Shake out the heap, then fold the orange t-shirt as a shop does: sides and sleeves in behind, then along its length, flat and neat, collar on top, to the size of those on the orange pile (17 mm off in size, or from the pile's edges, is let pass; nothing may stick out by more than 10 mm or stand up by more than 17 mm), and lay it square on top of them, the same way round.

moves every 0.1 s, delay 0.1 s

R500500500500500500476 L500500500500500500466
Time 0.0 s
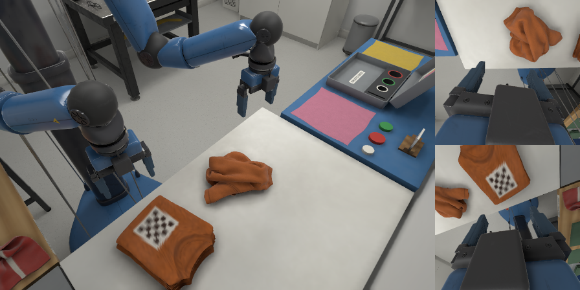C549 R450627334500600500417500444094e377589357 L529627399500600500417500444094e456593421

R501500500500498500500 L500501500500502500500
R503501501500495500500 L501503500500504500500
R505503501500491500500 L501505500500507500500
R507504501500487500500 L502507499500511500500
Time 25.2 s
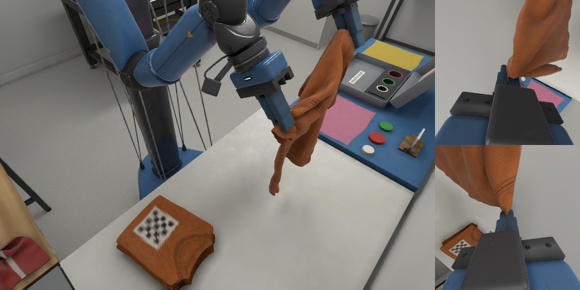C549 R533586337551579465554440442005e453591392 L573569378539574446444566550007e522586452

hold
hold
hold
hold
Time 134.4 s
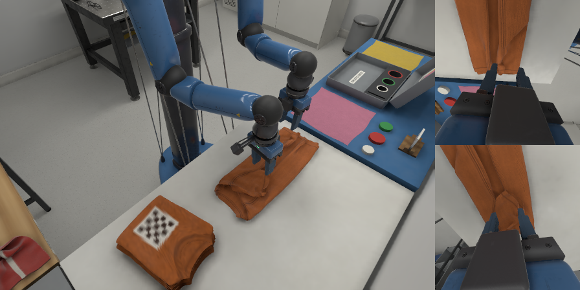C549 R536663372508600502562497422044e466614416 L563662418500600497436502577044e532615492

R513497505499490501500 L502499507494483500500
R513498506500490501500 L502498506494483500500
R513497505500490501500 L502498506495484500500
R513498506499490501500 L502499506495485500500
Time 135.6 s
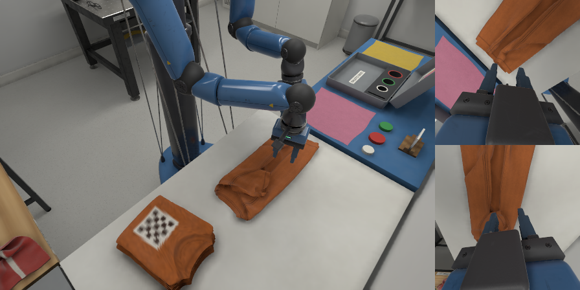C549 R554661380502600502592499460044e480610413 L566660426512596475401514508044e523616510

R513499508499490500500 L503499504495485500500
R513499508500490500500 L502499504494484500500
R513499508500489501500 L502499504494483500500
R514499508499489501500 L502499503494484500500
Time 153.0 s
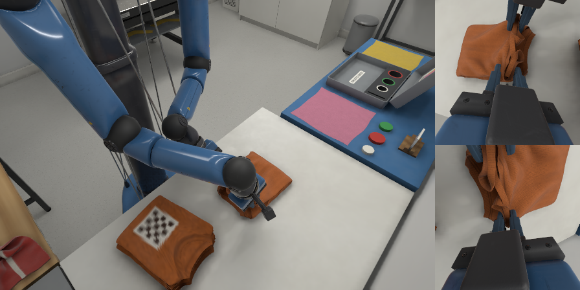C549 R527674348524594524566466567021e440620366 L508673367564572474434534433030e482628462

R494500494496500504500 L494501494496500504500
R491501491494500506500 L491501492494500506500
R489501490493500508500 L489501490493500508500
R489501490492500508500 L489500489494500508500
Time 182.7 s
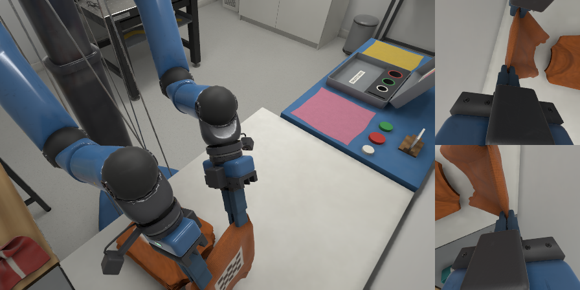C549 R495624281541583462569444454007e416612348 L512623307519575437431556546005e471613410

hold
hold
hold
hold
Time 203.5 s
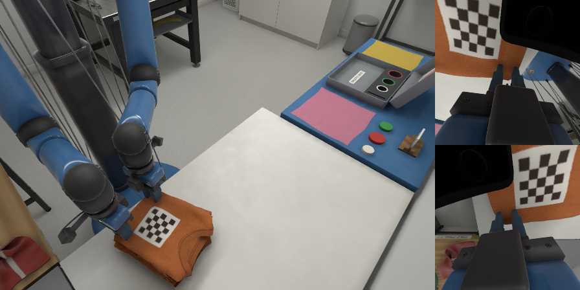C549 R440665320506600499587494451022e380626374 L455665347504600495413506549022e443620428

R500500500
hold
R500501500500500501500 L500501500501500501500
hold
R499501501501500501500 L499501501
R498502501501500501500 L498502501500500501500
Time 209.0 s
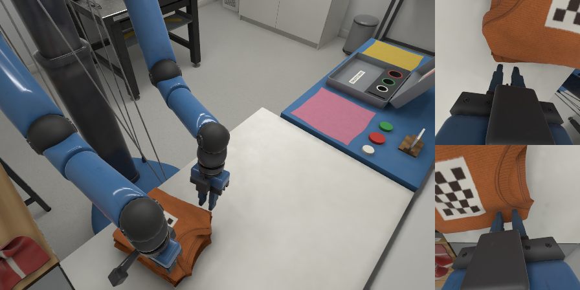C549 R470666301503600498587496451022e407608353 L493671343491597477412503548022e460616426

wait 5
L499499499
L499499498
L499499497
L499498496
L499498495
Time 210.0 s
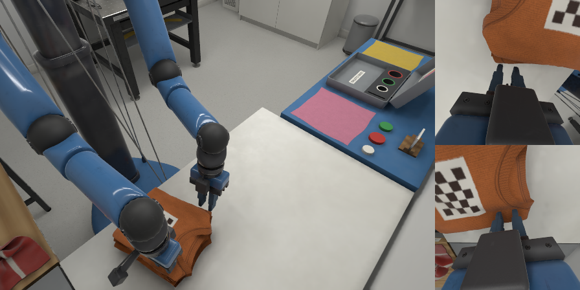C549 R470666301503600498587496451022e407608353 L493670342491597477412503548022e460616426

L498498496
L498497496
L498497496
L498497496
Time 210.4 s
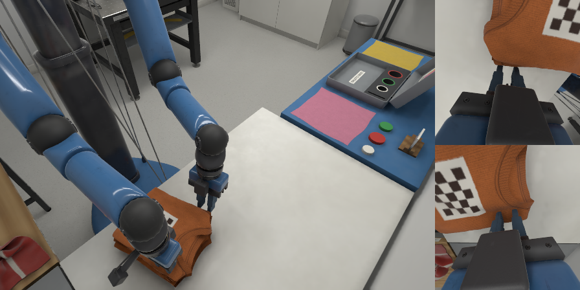C549 R470666301503600498587496451022e407608353 L492669340491597477412503548022e460615424

L498497496
L498498496
L498498496
L498497497
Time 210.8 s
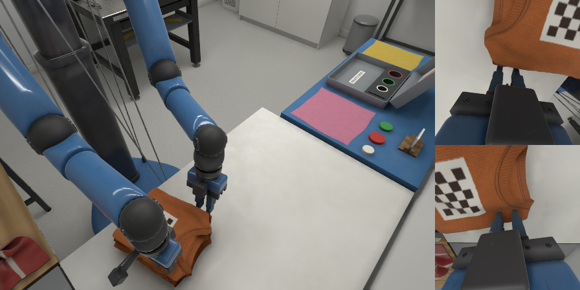C549 R470666301503600498587496451022e407608353 L491668338491597477412503548022e460614423

L498497497
L498498497
L499499498
hold
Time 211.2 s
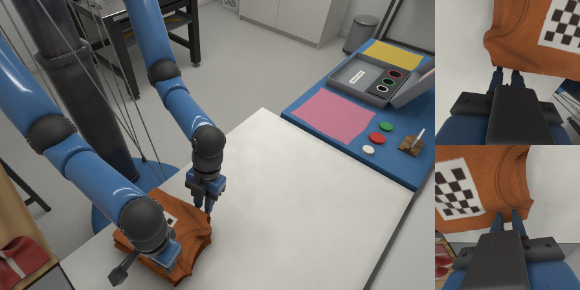C549 R470666301503600498587496451022e407608353 L491667337491597477412503548022e460614422

hold
hold
L500499501497501501500
L500498501494501503500
L501498502491500505500
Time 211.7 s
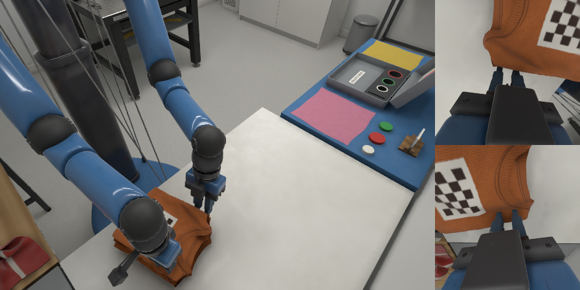C549 R470666301503600498587496451022e407608353 L491667337491596475413504549022e460614423

L502498502489500507500
L501498501488501507500
L501498499487501507500
L500498499487500507500
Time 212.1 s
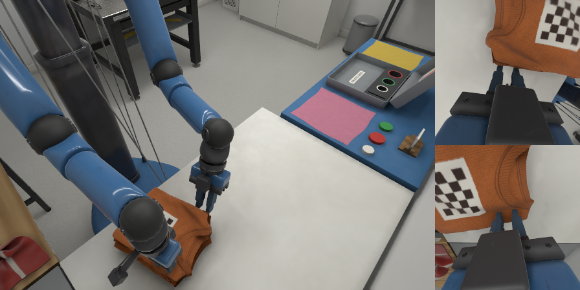C549 R470666301503600498587496451022e407608353 L491666337482590461413504549022e461617429

L500497499487500507500
L499497499487501507500
L500497499488501507500
L500498499491500505500
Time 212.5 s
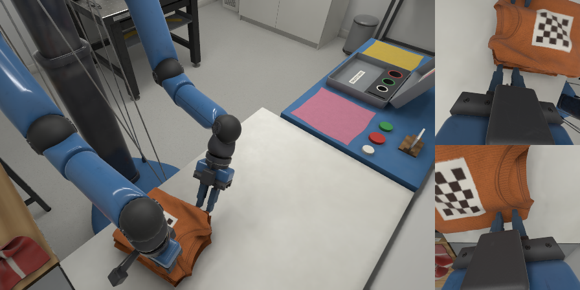C549 R470666301503600498587496451022e407608353 L491665337472578444413504549022e461620435

L499499499494500503500
hold
hold
hold
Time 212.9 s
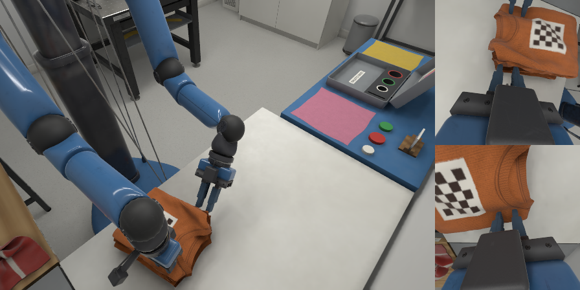C549 R470666301503600498587496451022e407608353 L491665337468571437413504549022e461621437

R500497500 L502501502502500500500
R500493500 L503503505504500498500
R500489500 L505503509506499497500
R500487501 L505501511508499496500
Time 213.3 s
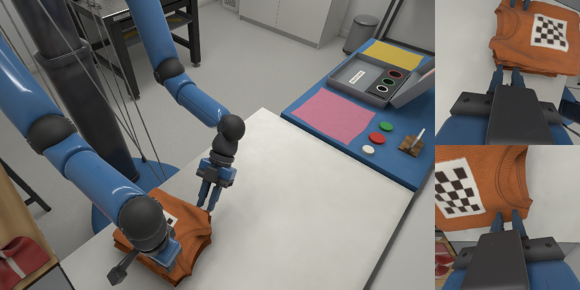C549 R470664301503600498587496451022e407608353 L492666338469574440413504549022e461621437

R501485501 L506498512510500494500
R501485501 L507495512512500493500
R501485502 L506492510513499493500
R501487503 L503489507512499493500
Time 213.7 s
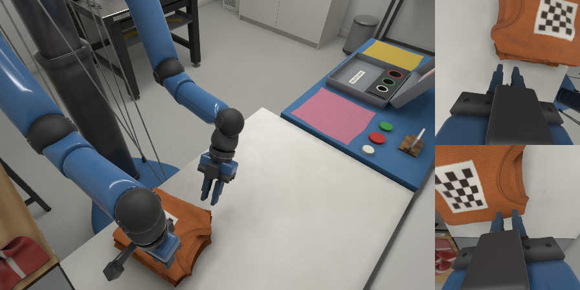C549 R470658301503600498587496451022e407608353 L495664343477585453413504548022e461620436

R501488502 L502487504511500494500
R501490503 L501487503509500495500
R502493502 L501490502507500496500
R501496502 L501494501504500498500
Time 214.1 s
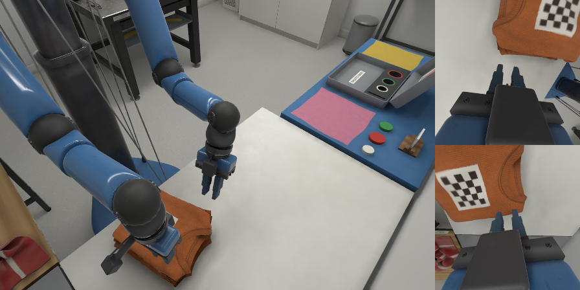C549 R471653302503600498587496452022e408607353 L496659345485593466413504548022e461618431

L500496500
hold
hold
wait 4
L500500501
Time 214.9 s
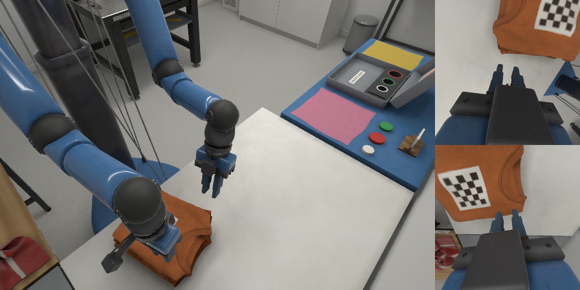C549 R471652303503600498587496451022e408607353 L496658345486594468413504549022e462618430

R499499500
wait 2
R497501502 L499500498502500499500
R493503504 L497501496504500498500
R488505505 L496502493506500497500
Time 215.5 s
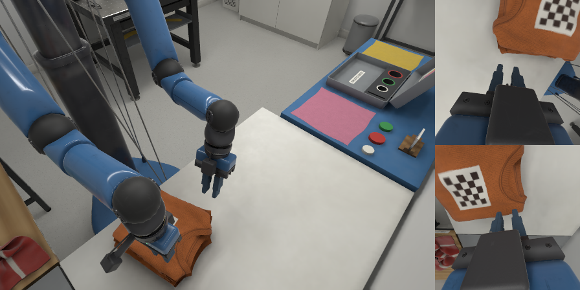C549 R470652303503600498587496452022e407608353 L496658345487594469413504549022e462617430

R485506506 L495502492507500496500
R485508506 L494502492508500495500
R487511505 L494504493509499494500
R491514504 L496506493509499495500
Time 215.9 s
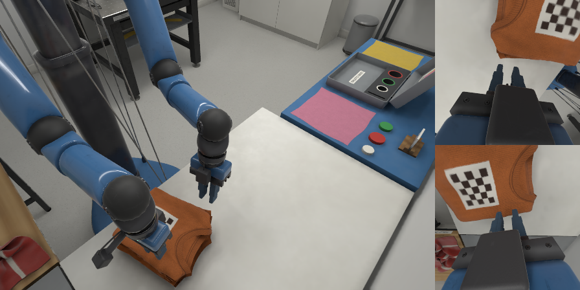C549 R465655305503600498587496451022e402612356 L494659342492597479413503549022e461614424

R495516503 L497508493508500496500
R498517501 L497509495506500496500
R498517501 L498508497505500497500
R499512501 L499506498504500498500
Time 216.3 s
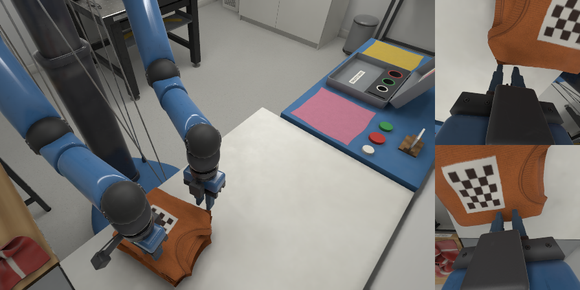C549 R462662306503600498587497452022e400615358 L492663339499600491413504549022e460611417

R499507501 L499504499
R500504500 L499503500501500499500
L499502500
L499502498
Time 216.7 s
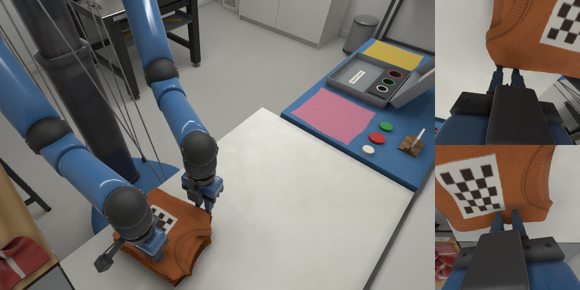C549 R462666307503600498587496452022e399615359 L492665338501600495413503549022e460609415

L499503497
L498502497
L498502497
L498501496
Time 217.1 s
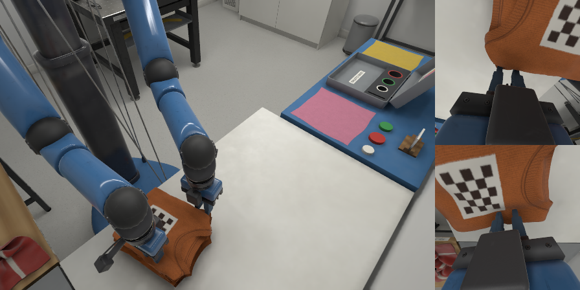C549 R462666306503600498587496451022e399615359 L491666337501600495413504549022e460608414

L498501496
L498501496
L498501497
L497501496
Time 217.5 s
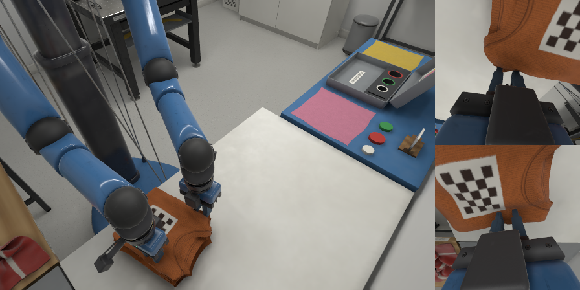C549 R462666306503600498587496451022e399615359 L490667336501600495413503549022e460607412

L497501496
L498500496
L498500496
L498500496
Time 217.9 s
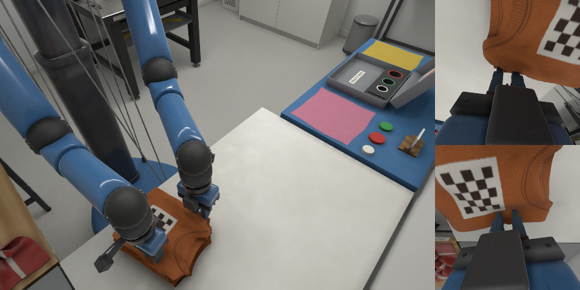C549 R462666306503600498587496451022e399615359 L489667334501600495413504549021e459606411

L498500497
L498500497
hold
hold
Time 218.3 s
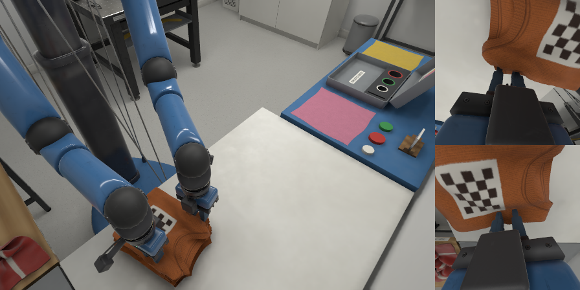C549 R462666306503600498587496451022e399615359 L488667333501600495413503549021e459605410

hold
L499500499
hold
L499500498
L499500497
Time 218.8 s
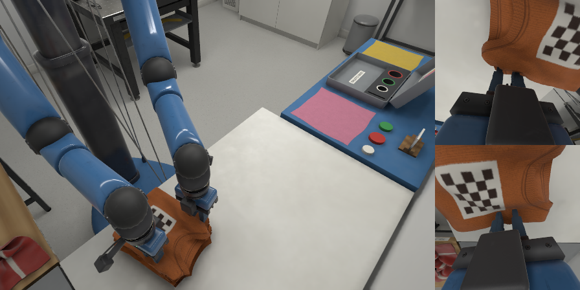C549 R462666306503600498587496451022e399615359 L488667332501600495413504549021e459605410

L499501498
L499502499
hold
hold
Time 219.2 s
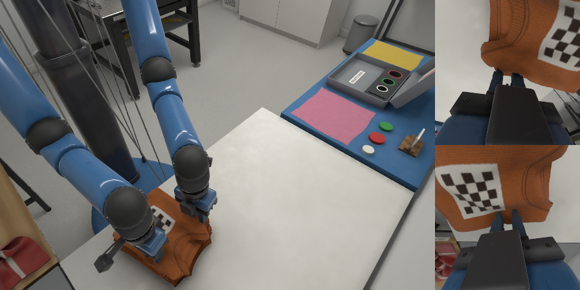C549 R462666307503600498587496451022e399615359 L488668331501600495413504549021e459604409

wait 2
L500499500
L500497500
L500493500
L500491500
L500491501
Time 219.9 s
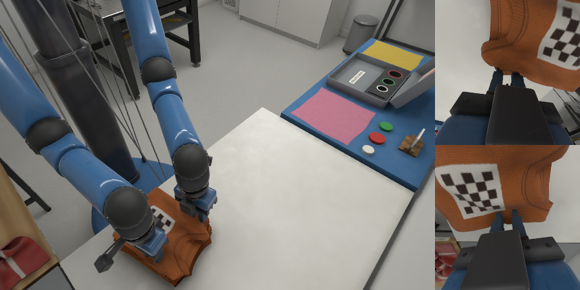C549 R462666306503600498587496451022e399615359 L488667331501600495413504549021e459605409

L501491503499500501500
L503493505498500501500
L504495506
L504496507499500501500
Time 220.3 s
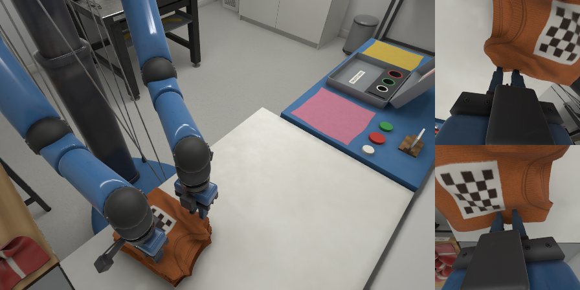C549 R462666306503600498587496451022e399615359 L488662332501600494413504549022e459606411

L504495507
L504496508498500501500
L503496507497500501500
L504496507498500501500
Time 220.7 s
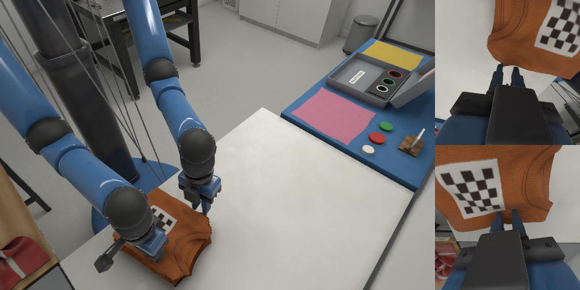C549 R462666306503600498587496451022e399615359 L490661336499600491413504549022e460609414

L504496507498500502500
L504497507498500502500
L504497507498500501500
L503497505
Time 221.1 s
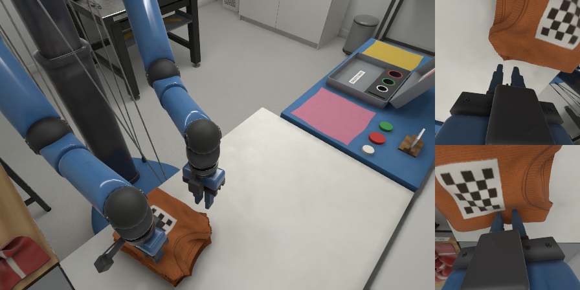C549 R462666306503600498587496451022e399615359 L492659339497599488413503549022e460611418

L502498503499500501500
hold
L500500501
hold
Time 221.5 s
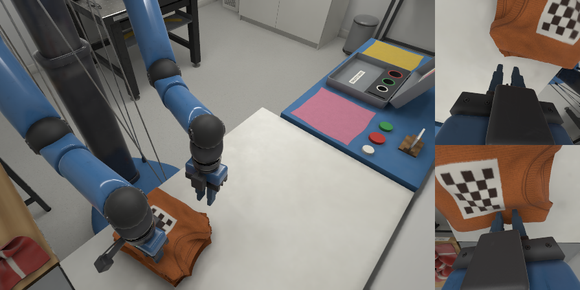C549 R462666306503600498587496451022e399615359 L493658340496599486413503549022e461612419

hold
L498497497501500499500
L496494494
L494492491502500498500
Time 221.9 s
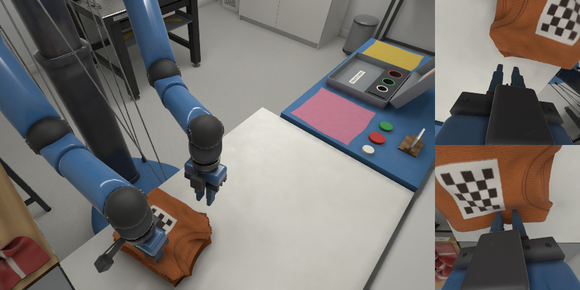C549 R462666306503600498587496451022e399615359 L493658340496599487413503549022e461612419

L493492490504500498500
L491494488504500498500
L491497486504500498500
L490499486503500498500
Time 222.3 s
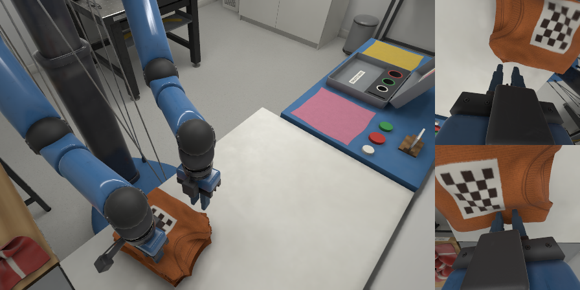C549 R462666306503600498587496451022e399615359 L489655335500600492413504549022e460608414

L490501486502499499500
L492504488502500499500
L494507491503500498500
L496513495
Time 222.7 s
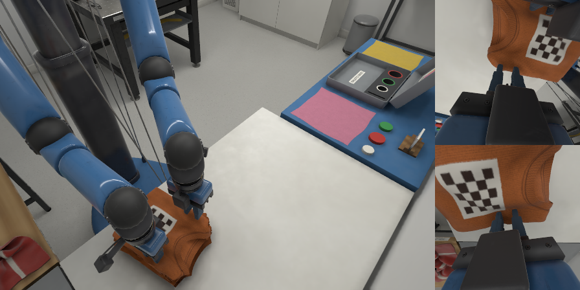C549 R462666306503600498587496451022e399615359 L485656329502600496413503549022e459603407

L498515497501500499500
L500513500
L500508500
L500504501
